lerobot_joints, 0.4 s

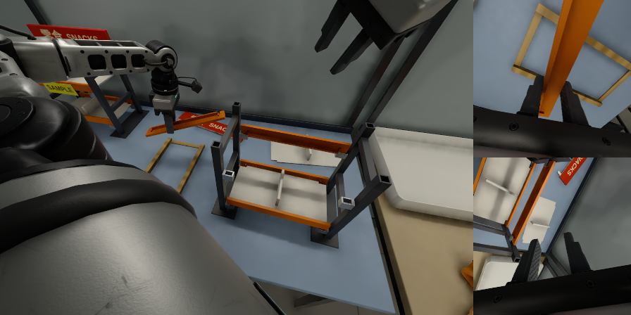R joints 108 -4 -74 80 -92 84 -76, 414 170 418, 31 37 -88, 21 87 44, 34. L joints 88 97 -102 98 -93 84 -42, 285 540 135, -14 2 -99, -68 -73 8, 26. Torso joints 442. Base. Head 45 49. Camera 95 55 532, 46 46 -75, 71 -71 0
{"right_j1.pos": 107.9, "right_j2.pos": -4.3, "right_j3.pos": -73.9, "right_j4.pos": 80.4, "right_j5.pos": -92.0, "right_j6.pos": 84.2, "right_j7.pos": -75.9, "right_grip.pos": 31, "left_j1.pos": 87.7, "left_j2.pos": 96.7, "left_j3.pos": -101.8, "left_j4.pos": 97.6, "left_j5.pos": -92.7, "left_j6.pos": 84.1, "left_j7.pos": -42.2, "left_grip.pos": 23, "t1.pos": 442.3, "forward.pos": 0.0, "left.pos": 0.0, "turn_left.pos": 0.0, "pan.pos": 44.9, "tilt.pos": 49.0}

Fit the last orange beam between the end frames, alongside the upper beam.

{"right_j1.pos": 109.5, "right_j2.pos": -7.3, "right_j3.pos": -72.8, "right_j4.pos": 81.5, "right_j5.pos": -93.7, "right_j6.pos": 81.4, "right_j7.pos": -83.7, "right_grip.pos": 31, "left_j1.pos": 92.7, "left_j2.pos": 96.0, "left_j3.pos": -92.3, "left_j4.pos": 98.8, "left_j5.pos": -74.9, "left_j6.pos": 94.9, "left_j7.pos": -34.5, "left_grip.pos": 14, "t1.pos": 442.3, "forward.pos": -0.1, "left.pos": 0.0, "turn_left.pos": 0.0, "pan.pos": 44.9, "tilt.pos": 49.0}
